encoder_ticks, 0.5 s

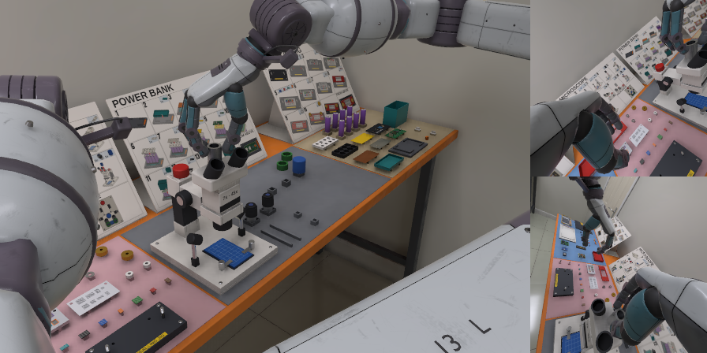R joints 119 27 -84 105 67 -63 33, 717 130 264, 7 -1 -100, 65 76 4, 23, tips 21 36 153, 30 80 154, 6 80 154. L joints 97 75 -64 107 79 -60 12, 726 419 225, 0 0 -100, -94 33 0, 42, tips 21 -27 153, 30 -89 155, 6 -89 154. Torso joints 406. Base. Camera 129 645 608, 59 -66 -47, -75 -66 -2
3399,2352,1087,3248,2815,1335,2422,23,21,36,153,30,80,154,6,80,154,3156,2905,1324,3264,2943,1367,2188,42,21,-27,153,30,-89,155,6,-89,154,406,0,0,2048

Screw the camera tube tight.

3349,2329,1156,3098,3187,1327,1731,23,21,37,153,30,81,154,6,77,154,3155,2905,1323,3263,2943,1366,2188,42,21,-27,153,30,-89,155,6,-89,154,407,0,0,2048
